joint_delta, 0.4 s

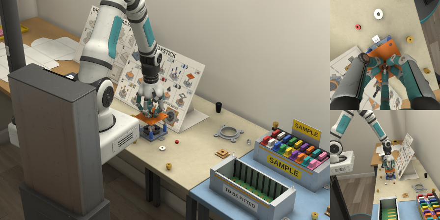R joints -12 31 123 0 26 -73, 482 90 899, 0 0 -100, 9 100 0, 24, tips 0 -20 144, 18 -6 144, 12 16 144, -12 16 143, -18 -6 144. Torso joints 746. Base. Camera -980 -1042 2034, 69 50 -52, 59 -81 0

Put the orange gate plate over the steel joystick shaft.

R500519498502481498485t500503499i494502497m497494497r502497499l507502497 B500500500
